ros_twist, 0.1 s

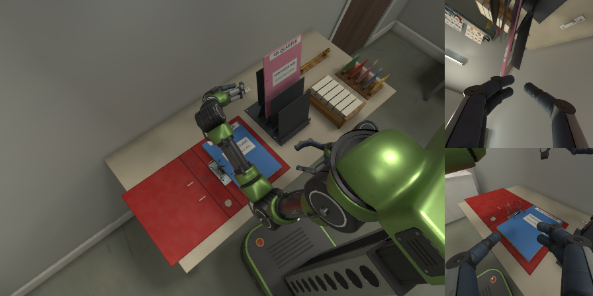R 288 12 979, 53 73 -43, 84 -53 14, 59, tips 0 -39 145, 12 37 147, -12 37 146. L 606 103 1089, 29 -92 -25, 81 37 -45, 16, tips 0 17 146, 12 -16 146, -12 -16 147. Base. Camera 56 538 1922, 38 -28 -88, -50 -86 5

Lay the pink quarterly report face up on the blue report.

right_twist: {linear: {x: 0.000, y: 0.000, z: 0.000}, angular: {x: 0.00, y: 0.00, z: 0.00}}
right_gripper: {position: 0.060}
right_thumb: {thumb_x: 0.000, thumb_y: 0.000, thumb_z: 0.000}
right_index: {index_x: 0.000, index_y: 0.000, index_z: 0.000}
right_middle: {middle_x: 0.000, middle_y: 0.000, middle_z: 0.000}
left_twist: {linear: {x: 0.022, y: -0.150, z: 0.089}, angular: {x: -0.12, y: -0.40, z: -0.09}}
left_gripper: {position: 0.016}
left_thumb: {thumb_x: 0.000, thumb_y: 0.000, thumb_z: 0.000}
left_index: {index_x: 0.000, index_y: 0.000, index_z: 0.000}
left_middle: {middle_x: 0.000, middle_y: 0.000, middle_z: 0.000}
cmd_vel: {linear: {x: 0.000, y: 0.000}, angular: {z: 0.00}}
